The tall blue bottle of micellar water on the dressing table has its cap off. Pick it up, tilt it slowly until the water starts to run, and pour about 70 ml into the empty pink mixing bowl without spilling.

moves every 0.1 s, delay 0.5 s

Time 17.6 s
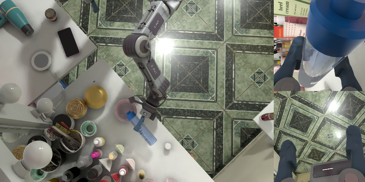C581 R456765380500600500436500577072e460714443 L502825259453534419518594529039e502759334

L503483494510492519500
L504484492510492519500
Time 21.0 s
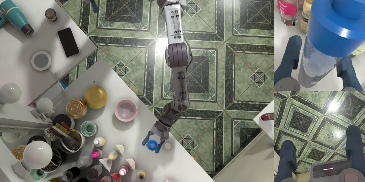C581 R456765380500600500436500577072e459714443 L515819238453534419414500550053e539757324

L512499522
L516496529
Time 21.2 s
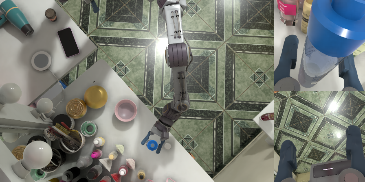C581 R456765380500600500436500577072e459714443 L515819238453534419414500550058e539758324

L519492535
L521487537
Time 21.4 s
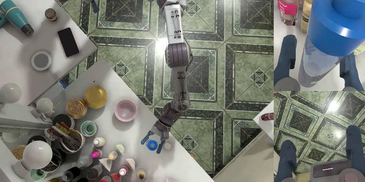C581 R456765380500600500436500577072e460714443 L516819238453534419414500550066e539757324

L522481538
L521474536
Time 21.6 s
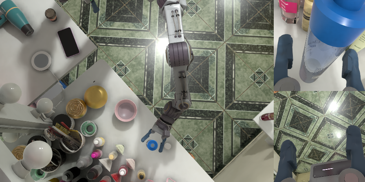C581 R456765380500600500436500577072e459714443 L517819241453534419414500550072e539756325

L519469533
L515469526
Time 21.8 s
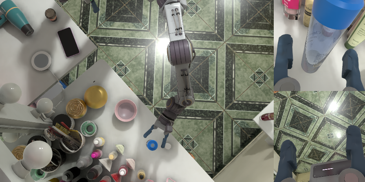C581 R456765380500600500436500577072e459714443 L520818246453534419414500550072e540753325

L510474518
L506482510
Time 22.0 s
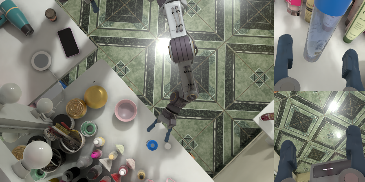C581 R456765380500600500436500577072e459714443 L524816252453535419414500550072e541749327

L503490505
hold
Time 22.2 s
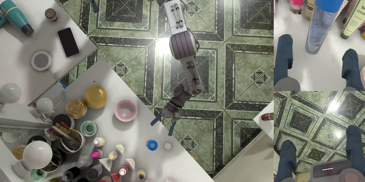C581 R456765380500600500436500577072e459714443 L527811258453535419414500550072e542744329

hold
hold
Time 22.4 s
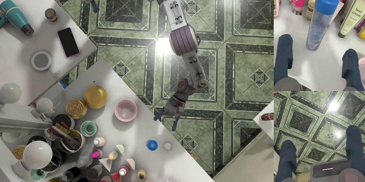C581 R456765380500600500436500577072e459714443 L530806263453535419414500550072e542739332

hold
hold
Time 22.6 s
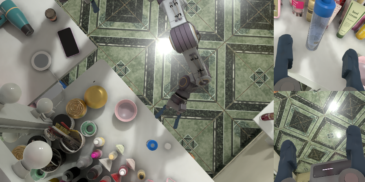C581 R456765380500600500436500577072e459714443 L531803264453534419414500550072e541736333

hold
hold
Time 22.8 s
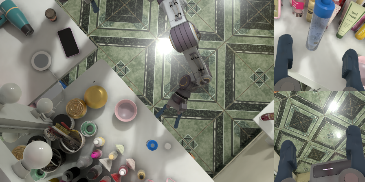C581 R456765380500600500436500577072e459714443 L531803265453534419414500550072e541736334

hold
hold
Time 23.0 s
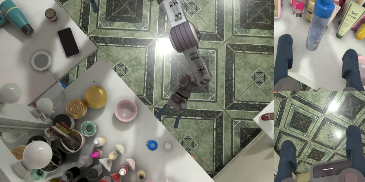C581 R456765380500600500436500577072e460714443 L531803265453534419414500550072e542736334

hold
hold
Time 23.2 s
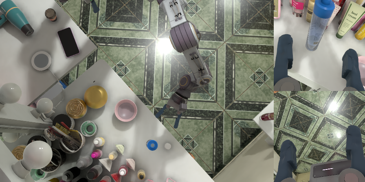C581 R456765380500600500436500577072e460714443 L531803265453534419414500550072e542736334

hold
hold
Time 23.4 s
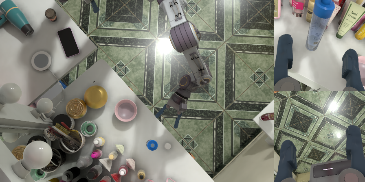C581 R456765380500600500436500577072e460714443 L531803265453534419414500551072e542736334

hold
hold
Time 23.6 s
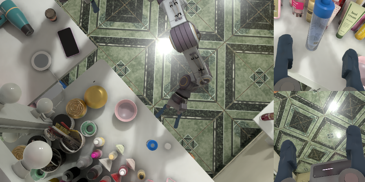C581 R456765380500600500436500577072e460714443 L531803265453534419414500551072e542736334

hold
hold
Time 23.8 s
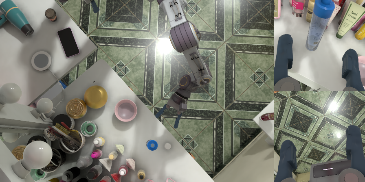C581 R456765380500600500436500577072e460714443 L531803265453534419414500550072e542736334

hold
hold
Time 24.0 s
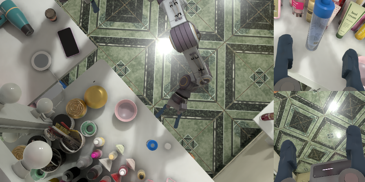C581 R456765380500600500436500577072e460714443 L531803265453534419414500551072e542736334

done
